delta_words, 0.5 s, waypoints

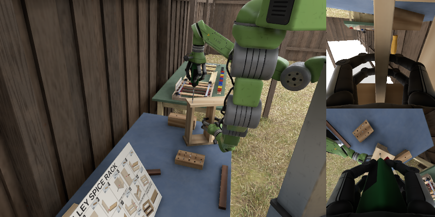R 182 367 1142, -1 100 3, -62 -2 79, 18, tips 20 -16 145, 18 18 145, -18 18 145, -18 -18 145. L 300 650 1197, -19 -1 98, -98 0 -19, 9, tips 19 12 130, 18 -13 130, -18 -13 131, -18 13 130. Base. Camera 790, 1 43 90, 100 -3 0

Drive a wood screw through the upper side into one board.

R right 1 down 11 tipnear 1 tipright 1 close 15t499528485i501458472m500458474r500541475 L away 1 tipaway 0 close 9t500480484i501532463m501533472r501468478 B500500500
